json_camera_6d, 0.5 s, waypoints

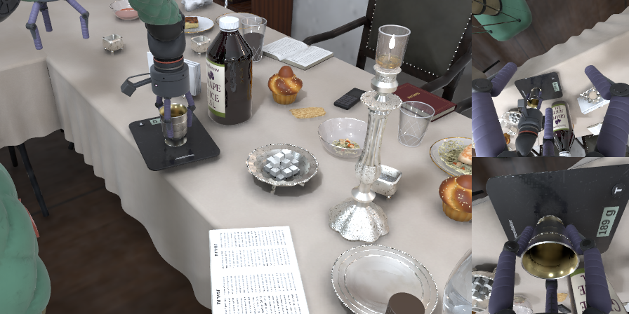R -142 -73 1124, 0 82 57, -78 -36 52, 59. L -379 -252 1045, 0 82 57, -59 -46 66, 102. Camera 646, 0 -82 -57
{"right": {"position": [-0.142, -0.073, 1.124], "rotation": [-0.629, 0.447, -0.636, -0.778, -0.359, 0.516], "gripper": 0.059}, "left": {"position": [-0.379, -0.252, 1.045], "rotation": [-0.808, 0.338, -0.483, -0.589, -0.463, 0.662], "gripper": 0.102}}

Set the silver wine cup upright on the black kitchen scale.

{"right": {"position": [-0.142, -0.071, 1.124], "rotation": [-0.629, 0.446, -0.637, -0.778, -0.358, 0.517], "gripper": 0.092}, "left": {"position": [-0.379, -0.252, 1.045], "rotation": [-0.808, 0.338, -0.482, -0.589, -0.464, 0.662], "gripper": 0.102}}
